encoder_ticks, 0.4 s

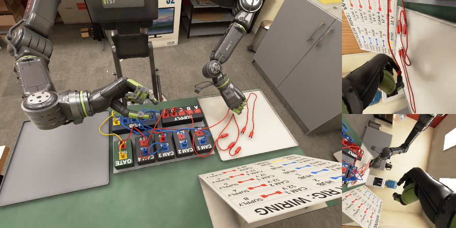R joints 67 15 -53 50 135 -75 -150, 598 38 288, 44 84 -31, -83 51 22, 13, tips 15 27 124, 15 67 125, 6 43 74, -10 41 66, -22 39 59. L joints 67 60 -105 101 8 -75 56, 487 447 53, 2 74 -67, -100 3 0, 2, tips 17 -34 107, 18 -57 108, 6 -45 64, -10 -43 57, -22 -42 52. Torso joints 429. Base. Camera 848 23 625, -54 16 -82, 21 98 5
2813,2223,1442,2616,3584,1197,344,13,15,27,124,15,67,125,6,43,74,-10,41,66,-22,39,59,2805,2734,857,3198,2138,1195,2687,2,17,-34,107,18,-57,108,6,-45,64,-10,-43,57,-22,-42,52,429,0,0,2048

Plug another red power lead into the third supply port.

2813,2224,1442,2616,3584,1197,344,13,15,27,124,15,67,125,6,43,75,-10,41,66,-21,39,59,2893,2718,968,3199,2342,1166,2622,0,18,-38,105,19,-52,106,6,-45,63,-11,-43,57,-21,-41,51,429,0,0,2048
